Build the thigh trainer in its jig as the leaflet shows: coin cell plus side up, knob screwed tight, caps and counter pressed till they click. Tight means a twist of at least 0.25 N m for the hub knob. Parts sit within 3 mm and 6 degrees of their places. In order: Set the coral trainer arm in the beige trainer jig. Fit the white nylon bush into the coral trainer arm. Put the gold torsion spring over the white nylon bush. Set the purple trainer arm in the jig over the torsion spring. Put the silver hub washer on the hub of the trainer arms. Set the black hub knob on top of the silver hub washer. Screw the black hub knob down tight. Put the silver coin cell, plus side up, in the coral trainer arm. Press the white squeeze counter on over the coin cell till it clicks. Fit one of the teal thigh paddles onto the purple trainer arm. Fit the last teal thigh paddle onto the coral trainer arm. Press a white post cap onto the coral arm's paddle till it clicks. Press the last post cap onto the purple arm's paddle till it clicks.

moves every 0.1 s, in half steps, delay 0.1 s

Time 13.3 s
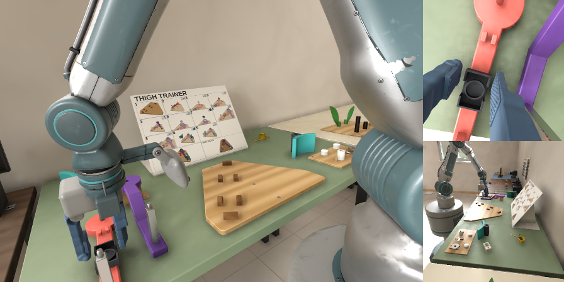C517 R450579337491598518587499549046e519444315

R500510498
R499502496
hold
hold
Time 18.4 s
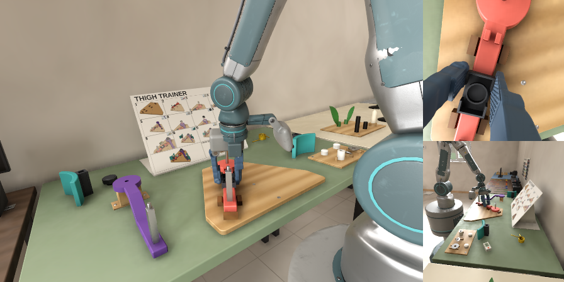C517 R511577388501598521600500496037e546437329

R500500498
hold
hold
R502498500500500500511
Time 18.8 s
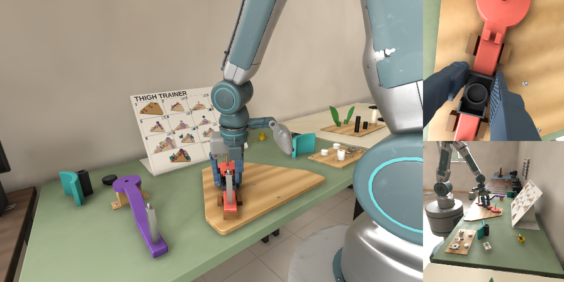C517 R511578388501598521600500496037e545438330

hold
hold
hold
hold
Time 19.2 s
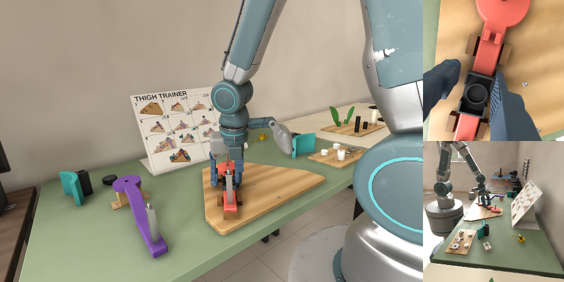C517 R512578388501598521600500496048e545438330

hold
R502498498
R504492499
R504466499
R506440501502506500500
R523434519507532507500
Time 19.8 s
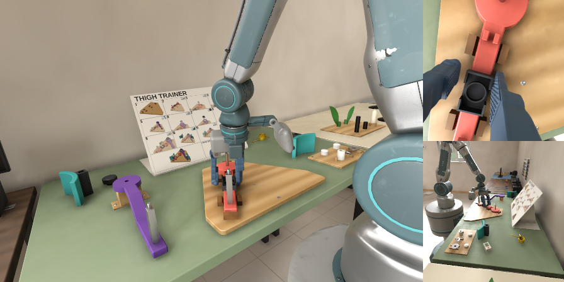C517 R512576388501598521600500496048e547437328

R543446541511562516492
R557464554512582521500
R563476555514590523500
R567486554514590523500
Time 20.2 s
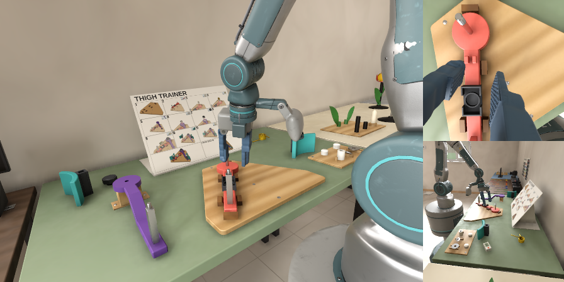C517 R519565395501596527591510459040e554435321

R569488552513590525500
R572490551513590525500
R576492548513590525500
R579494546513590525500
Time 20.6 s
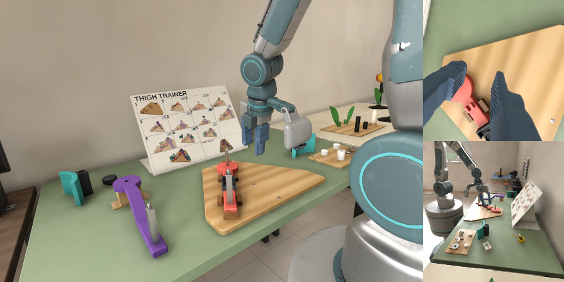C517 R533562406504594534544529415040e557435322

R579494542513590525500
R582494539511590525500
R582496537511588525500
R583496533511588525500
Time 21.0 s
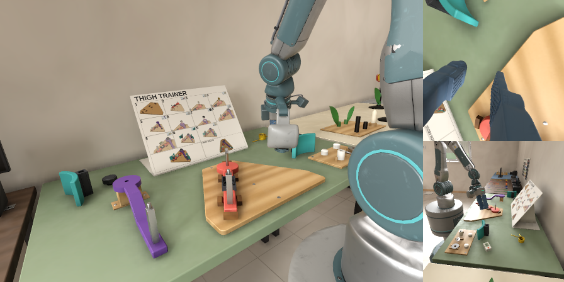C517 R549561416510592537477539411040e558435325

R584498529513590525500
R584496527513590525500
R583498522511588525500
R584500521512588523500
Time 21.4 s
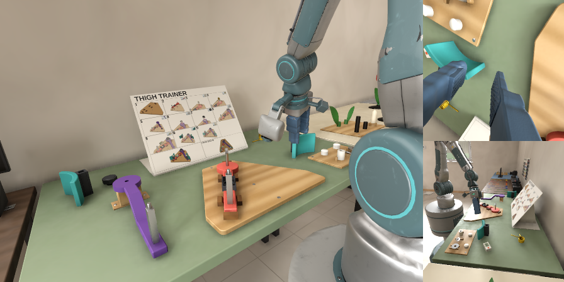C517 R567561423516592536422535448040e560436330

R582500516512590523500
R581500514510590522500
R579500512510588522500
R576502507510588520500
